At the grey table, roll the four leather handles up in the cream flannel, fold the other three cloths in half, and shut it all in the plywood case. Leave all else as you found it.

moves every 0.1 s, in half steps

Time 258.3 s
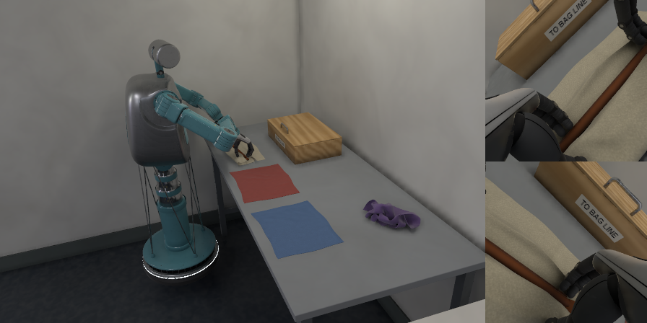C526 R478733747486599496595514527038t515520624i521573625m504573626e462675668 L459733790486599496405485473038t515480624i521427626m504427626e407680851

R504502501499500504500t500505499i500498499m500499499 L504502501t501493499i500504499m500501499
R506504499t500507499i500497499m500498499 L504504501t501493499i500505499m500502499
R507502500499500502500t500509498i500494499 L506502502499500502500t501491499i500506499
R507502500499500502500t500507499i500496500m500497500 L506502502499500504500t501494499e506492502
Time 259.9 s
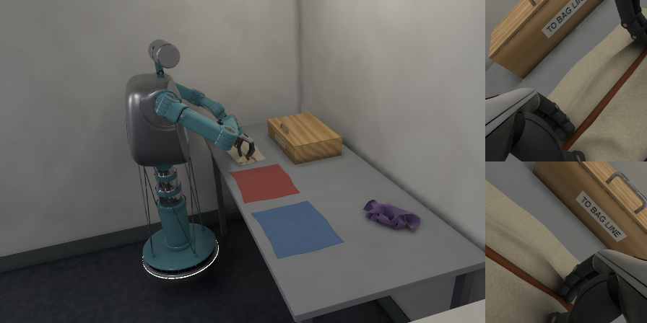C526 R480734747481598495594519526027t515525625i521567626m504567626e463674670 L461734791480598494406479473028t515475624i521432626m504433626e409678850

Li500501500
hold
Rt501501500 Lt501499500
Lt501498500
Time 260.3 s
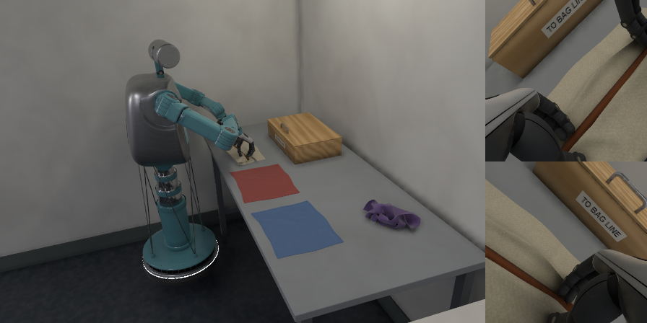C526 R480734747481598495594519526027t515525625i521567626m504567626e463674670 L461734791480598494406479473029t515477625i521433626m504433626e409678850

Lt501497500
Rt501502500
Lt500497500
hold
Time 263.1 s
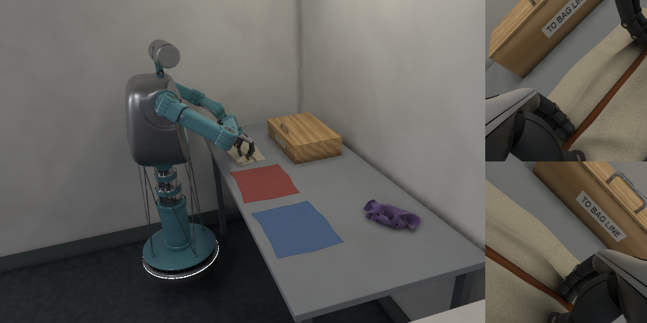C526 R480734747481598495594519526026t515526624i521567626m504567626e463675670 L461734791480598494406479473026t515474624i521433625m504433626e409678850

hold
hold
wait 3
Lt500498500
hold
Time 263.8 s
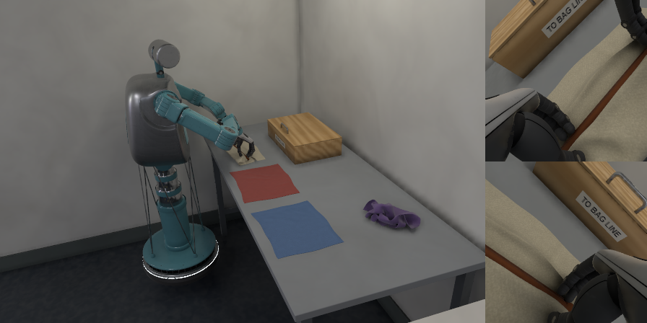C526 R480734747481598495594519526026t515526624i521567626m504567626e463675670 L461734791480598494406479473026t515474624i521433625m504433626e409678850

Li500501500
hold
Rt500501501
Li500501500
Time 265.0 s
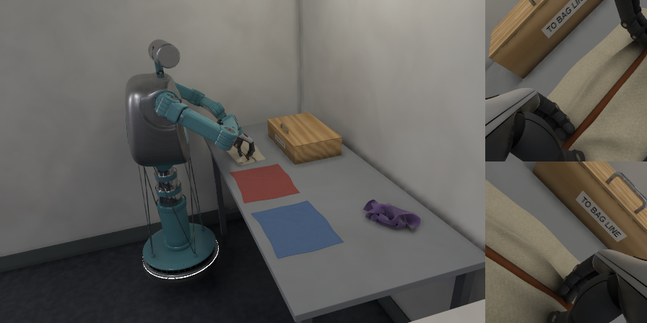C526 R480734747481598495594519526025t515527624i521567626m504567626e463674670 L461734791480598494406479473026t515473625i521433625m504433626e409678850

Rt500500499
Lt500498499
hold
hold
hold
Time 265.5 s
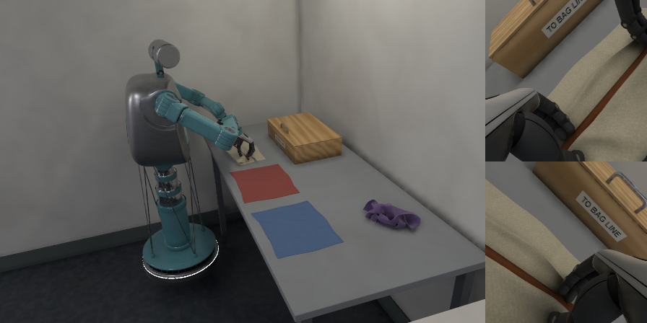C526 R480734747481598495594519526025t515527624i521567626m504567626e463675670 L461734791480598494406479473025t515473624i521433625m504433626e409678850

hold
R500500500502500494500 L500500500503500492500
R498498499505500486500t500500501 L498498499504500485500i499500501
R497496498506498479500 L496496499507500478500t501499500
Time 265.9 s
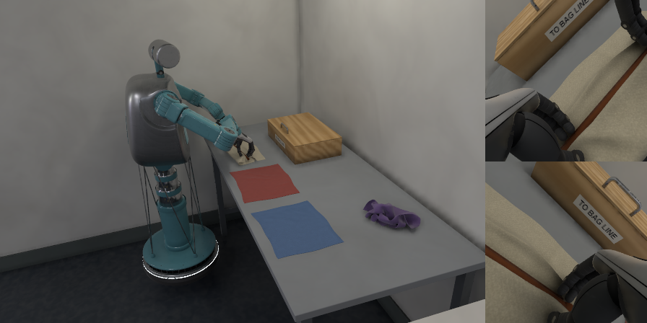C526 R480733747488599497595513527025t515527624i521567626m504567626e462675669 L461733791486599496405486473025t515473624i521433626m504433626e409679851

R498494499505500476500 L497494500506500475500
R497496500506500479500 L498494499506500479500i501500500
R497498500505500486500 L498496499504500485500
L500498497502500491500
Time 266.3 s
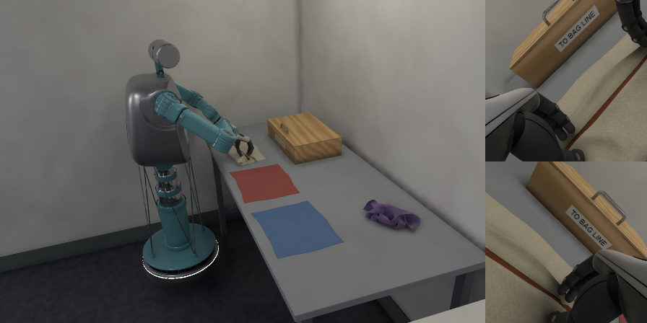C526 R480732747500600500596500527025t515526625i521567626m504567626e461677667 L461732791500600500404500472024t515472624i521433626m504433626e406680851

Lt500501501
hold
Lt500501500
hold
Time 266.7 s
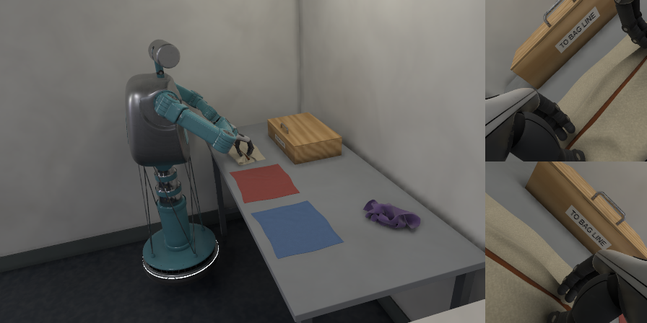C526 R480732747500600500596499527025t515526625i521567626m504567626e461677667 L461732791501600500404501472025t515473625i521433626m504433626e406681851

hold
Rt499500500
Rt499500499 L502502501
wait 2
Rt501500500
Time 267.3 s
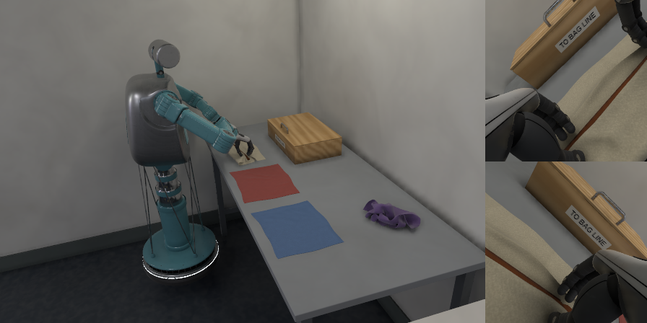C526 R480732747500600500596499527025t515527624i521567626m504567626e461677667 L462732791501600500404501472026t515473624i521433626m504433626e406681851

hold
hold
Rt500504501i500494500m500494500 Lt500495500i500506500m500506500
R498500499 L497502500
R496500499t500505500i500493500m500494500 Li500507500m500506500
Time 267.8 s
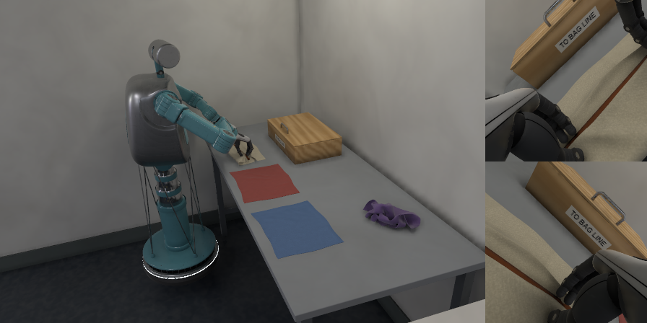C526 R480732747500600501596499527018t515529625i521562626m504562626e461677667 L461732791501600500404501472017t515470624i521438626m504438626e406681851

R496500499499500502500t500506500i500493500m500494500 L496502499500500503500t500496500i500507500m500506500
Rt500506500i500493500m500494500 Lt500496500i500507500m500506500
R498500499t500506500i500493500m500500499 L498500499t500496500i500507499m500503499
R496502499t500507499i500493499m500501499 L496502499t500495500i500501499m500500499
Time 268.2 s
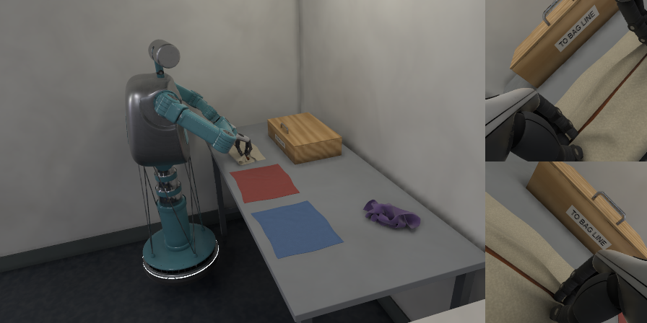C526 R479732747500600500596500527006t515535625i521555626m504558625e461677667 L461732791500600500404500472008t515466625i522444626m504443625e406681851

R496502499t500507500i500493499 L496502499t500495500
R496502499499500502500t500506499i500493498 L496502499499500502500t500495500
Rt500506500 Lt500495500
R498502499500500503500t500508499 L498502499t500494500
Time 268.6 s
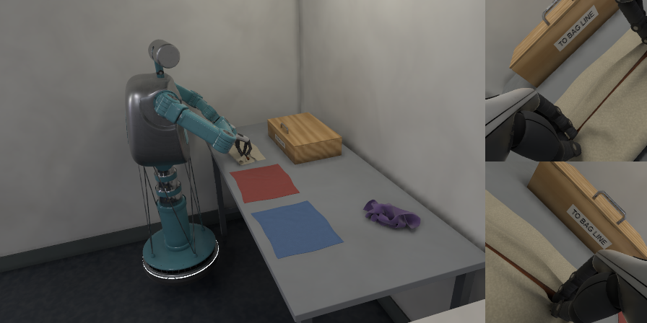C526 R479732747499600500596501527001t515539625i522551626m504559625e461677667 L460732791499600499404499472004t515461625i522443625m504441625e406681851

R497502498t501512496i499492497m500498499 L496502499t500494500
Rt502521491i498485494m500494498 Lt500493499
Rt503528487i497479491m500491497
Rt504527487 Lt500496498i499503499m500501500
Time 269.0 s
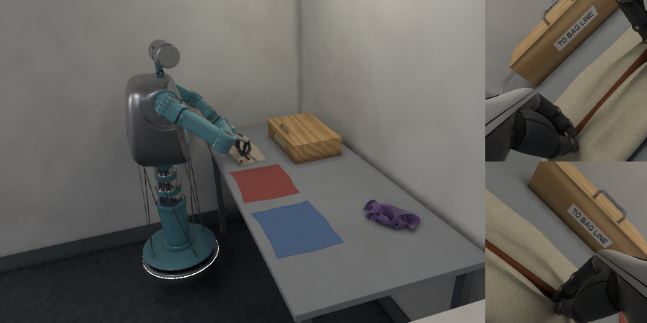C526 R478732746498600500596502527000t513543624i522550626m504555624e460677666 L459732791499600499404499472000t515456625i522442626m504441625e405681851

Lt501487494i499510496m500505498
Rt505526488i497481491m501495498 Lt503478490i499516494m500508497
Lt503475488i499517493m501508496
R500496500 L500496500
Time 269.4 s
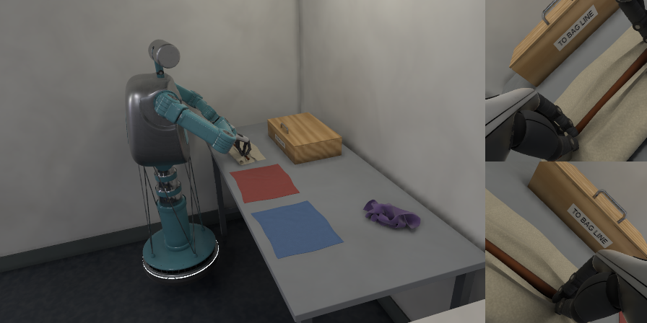C526 R478732746498600500596502527000t513544624i521550626m504554624e460677666 L459732791499600500404499472000t516455624i523443625m504446623e405681851

R500492500 L500492500
R500486500e509490502 L502488501
R502486501 L502486501
R502488501 L501490498
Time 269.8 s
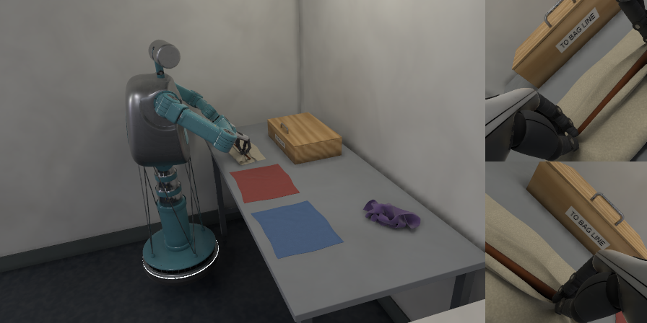C526 R478730747498600500596502527000t513544624i521551626m505555624e462676666 L460730791499600500404499472000t516455624i523443625m505446623e406680851

R500492500 L501492498
hold
hold
hold
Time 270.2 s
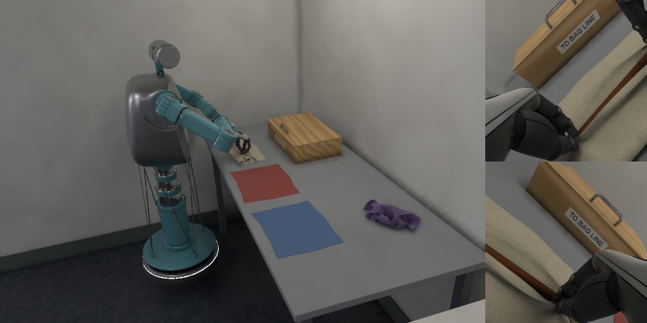C526 R478729747498600500596502527000t513544624i521551626m505555624e462675666 L460729791499600500404499472000t516455624i523443625m505446623e406680851

R504500501 L503500502
R508498503 L508498503
R512498504 L512498504e509488502
R515498504 L515498504e510488500
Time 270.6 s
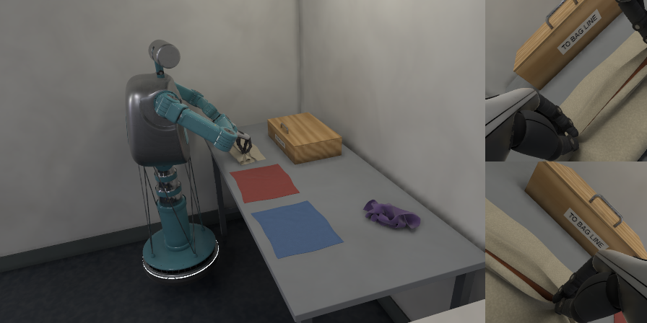C526 R480729747498600500596502527000t513544624i521551626m505555624e462675667 L462729791499600500404499472000t516455624i523443625m505446623e407679852

R515498504 L515498504500500503500
R515498504499500502500 L515498504
R516500505 L516500505499500502500
R516502505500500503500 L516502505498500503500
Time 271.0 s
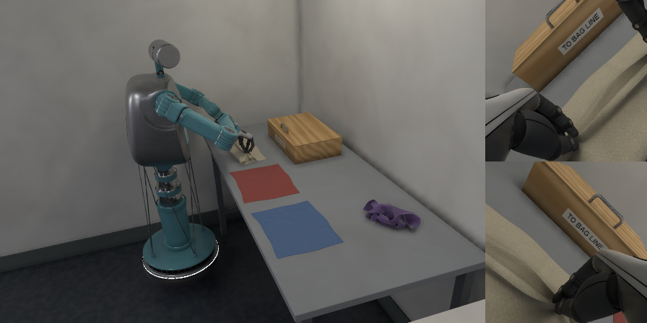C526 R483728748497600499596503527000t513544624i521551626m505555624e463674668 L465729792497600499404497472000t516455624i523443625m505446623e408678851

R516504505499500504500 L516504505499500504500
R515504504498500506500 L515506504499500504500
R512506504 L510508503499500504500
R508508503499500504500 L508508503498500506500
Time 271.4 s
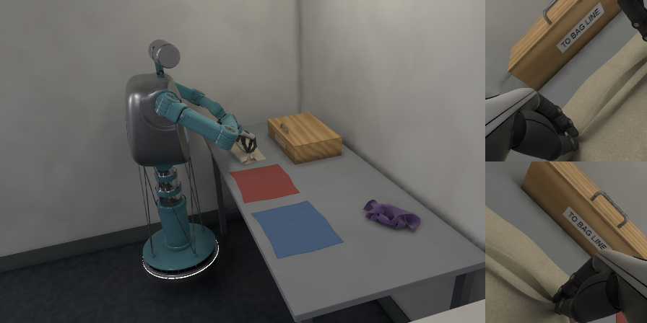C526 R486730749494600499596506527000t513544624i521551626m505555624e463674669 L467730793493600499404493472000t516455624i523443625m505446623e410677851

R504508501499500504500 L506506502
R503506500 L504504501499500502500
R500504500499500502500
R500502500 L500502500
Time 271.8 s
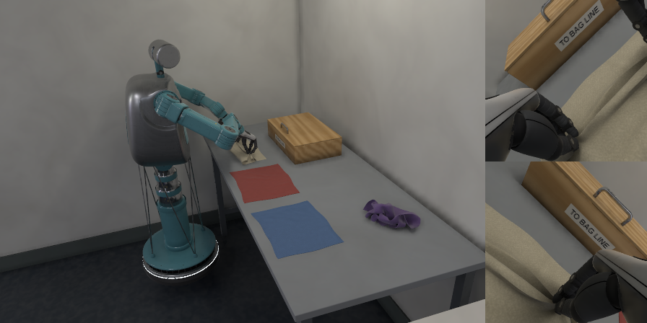C526 R486731749492600498596509527000t513544624i521551626m505555624e463674670 L468731793492600498404492472000t516455624i523443625m505446623e410677851

hold
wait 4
R502500501t505524489i497481491m500495498 Lt502477489i497516493m500503499
R504498501t504512494i499491496m500500499 L504500501t501489494i498509496m499498500
R504498501501500498500t503494499i499508500m500507500 L506498502t500506499i499498499m499492501
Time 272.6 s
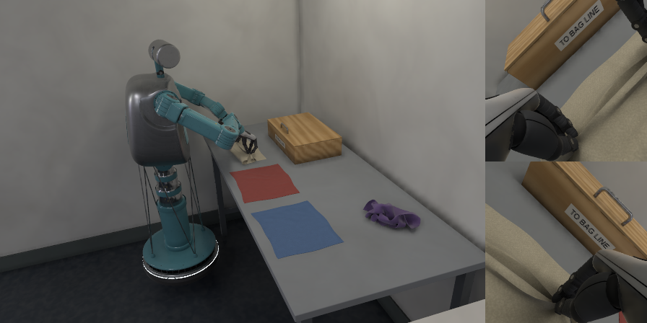C526 R487731749492600498596509527000t513544624i523551626m504555624e464674670 L468731793492600498404492472000t515455624i521443625m505446623e410677850

R506498502t502485500i500514499m500511501 L506498502501500498500t500516500i500492500m500488502
R504498501500500497500t503482501i499516499m500511502 L506500502t501518501i500490501m500489502
Rm500506502 L504500501t500514501m500494501
Rt500495501i499504501m500501501 Lt500505501
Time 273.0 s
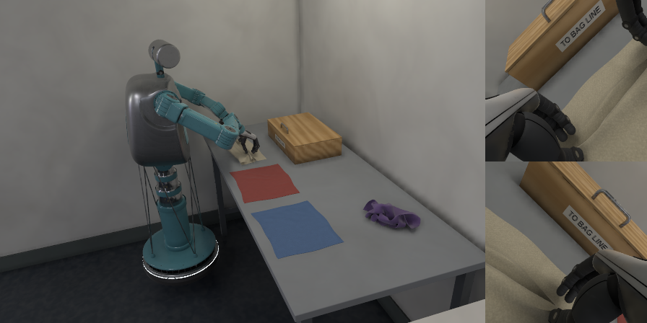C526 R488730749493600498596507527023t515528624i521566625m504566625e464674670 L470731794493600498404492472023t515472624i521435625m504434625e410677850

R500500500 Li500499500
Ri500499500
Li500501500
hold
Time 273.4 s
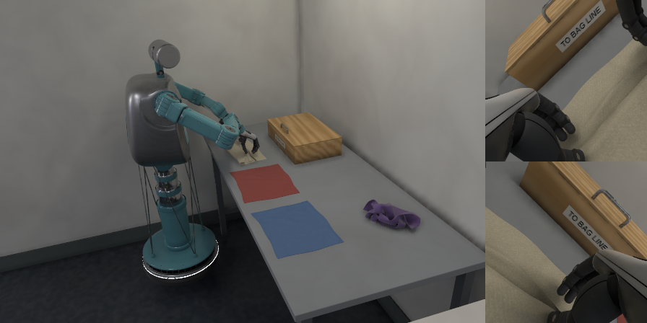C526 R488730749493600498596507527023t515527625i521566625m504566626e464674670 L470731794493600498404493472024t515472625i521434625m504434625e410677850

R504496501501500498500 L504496501500500497500
R510488503502500497500 L510490503501500496500
R516484505501500496500 L520486507501500496500
R524486508501500496500 L528486509502500494500
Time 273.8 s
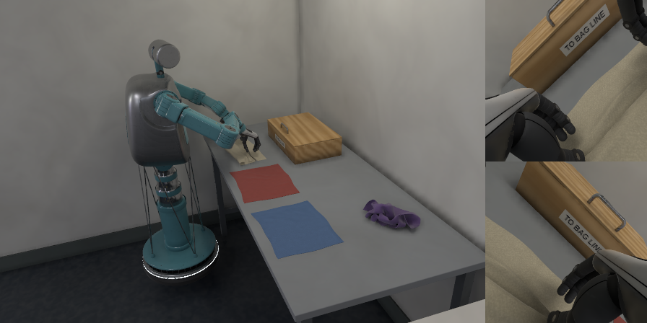C526 R490728750496600499596505527023t515527625i521566625m504566626e464673670 L473729795496600499404495472023t515472625i521435625m504434625e411677850

R530492510501500496500 L536492509
R534500508e508490509 L540500510
R532508507501500498500 L537508510500500497500
R530516507501500498500 L531514508
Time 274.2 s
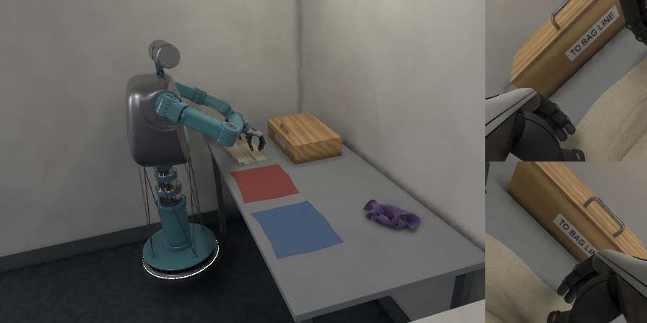C526 R497728752497600499596503527023t515527625i521566625m504566626e466671672 L481729797498600499404498472023t515472625i521435625m504434625e413676849

R520520507 L522518507
R512520504501500498500 L512518504501500498500
R504514501 L504512501
hold
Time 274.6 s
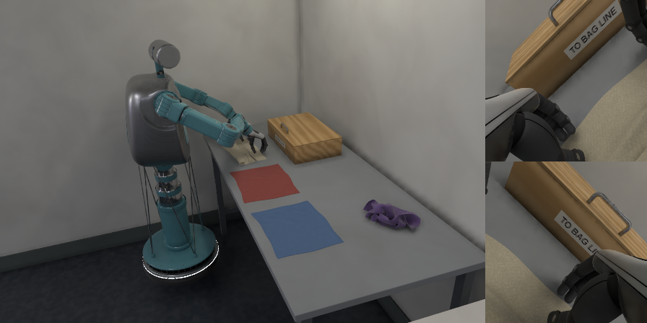C526 R499732753498600500596502527023t515527625i521566625m504566626e465673674 L483732797498600500404498472023t515472625i521435625m504434625e414677848

R500502500 L500502500
hold
hold
R500504500 L502502501
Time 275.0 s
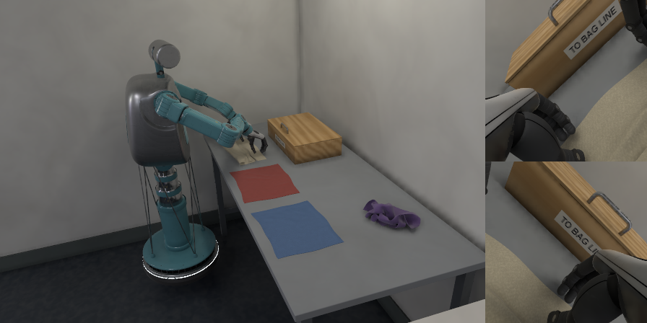C526 R500732753498600500596502527023t515527625i521566625m504566626e465673674 L483732797498600500404498472023t515472625i521435625m504434625e413677848

R500506500 L502506501e503494500
R498510499 L504510501
R498512499 L504512501
R498512499 L503512500
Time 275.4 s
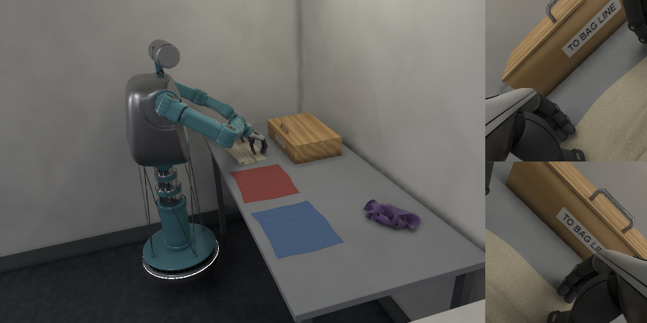C526 R499734752498600500596502527023t515527625i521566625m504566626e464674674 L484734798498600500404498472023t515472625i521435625m504434625e414677847

R499506502 L502506501
R499502502 L502502501
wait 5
L498500499
hold
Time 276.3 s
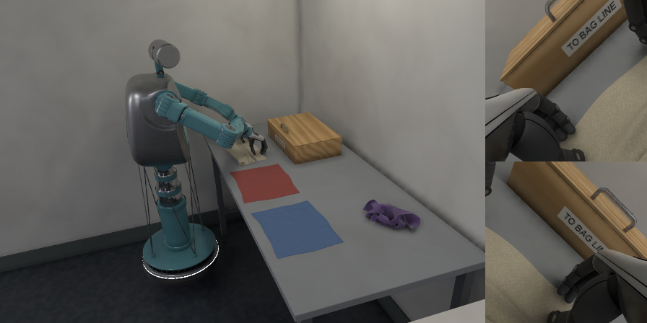C526 R499735753498600500596502527023t515527625i521566625m504566626e464674674 L484735798498600500404498472023t515472625i521435625m504434625e414677847

hold
hold
R500502500
R500506500 L500504500
R500510500 L500508500
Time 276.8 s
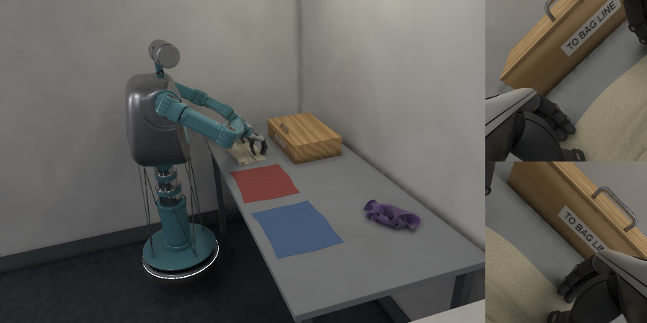C526 R499735753498600500596502527023t515527625i521566625m504565625e464674674 L484735798499600500404499472023t515472625i521435625m504434625e414677847

R500510500 L500510500
R498512499m500501500 L500512500i500499500
L498512499
hold
Ri500500501m499502501 Li500498501m500501501
hold
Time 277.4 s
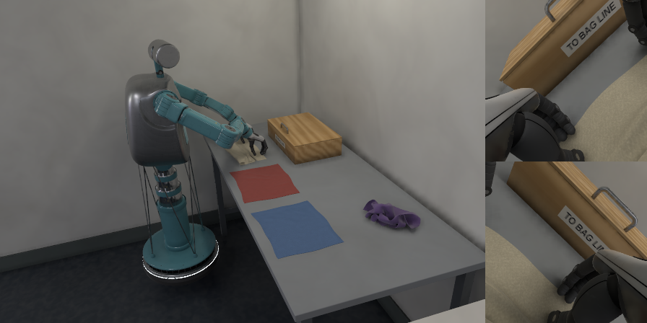C526 R499735753499600500596501527023t515528625i521566625m504565625e464675674 L484735797499600500404499472023t514472625i521435625m504434625e414677847

hold
hold
Rt500504500i500497500m500498500 Lt501496499i500501500m500503500
Rt500506500i500494500m500496500 Lt501494500i500504500m500505500
R497510498m500495500 L497510500i500505500m500505500
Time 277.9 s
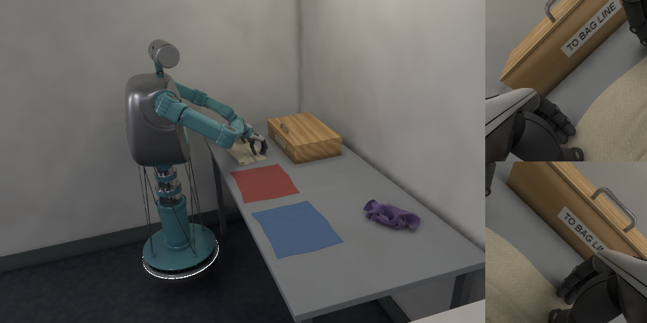C526 R500735753499600501596501527016t515531625i521562626m504563625e464675674 L484735797500600500404500472016t515469624i521438625m504439625e414677847

R497510498t500506500i500494500m500495500 Lt500496500m500505500
Rt500505500i500494500m500495500 Lt500495500i500504500m500505500
Rt500505500i500494500m500495500 Lt500495500i500504500m500505500
Rt500506500i500494500m500495500 L500508503t500495500i500504500m500505500
